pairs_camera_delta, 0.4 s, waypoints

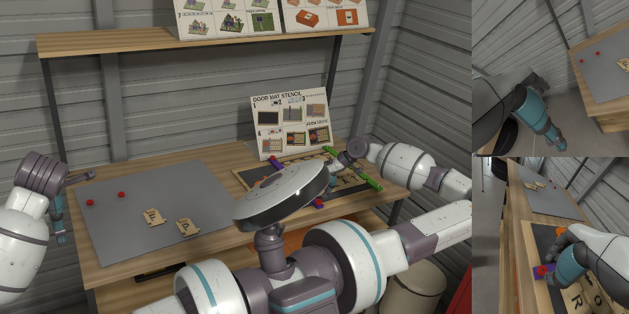R 321 146 1606, -6 84 53, -98 -17 14, 31, tips 17 34 153, 31 77 154, 7 92 156. L -470 170 1039, -6 85 52, 65 43 -62, 119, tips 21 14 152, 30 -130 154, 6 -130 154. Base. Camera 1021, 6 -85 -53

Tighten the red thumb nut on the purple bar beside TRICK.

R: position x=-68 y=-84 z=+119 rotation rx=-0.1 ry=+1.8 rz=+0.4 grip=+3 thumb thumb_x=+4 thumb_y=-3 thumb_z=+0 index index_x=-1 index_y=+8 index_z=+1 middle middle_x=-1 middle_y=-6 middle_z=-1 | L: position x=+0 y=+0 z=+2 rotation rx=-0.1 ry=+0.0 rz=+0.0 | base forward=+0 left=+0 turn_left=+0.0
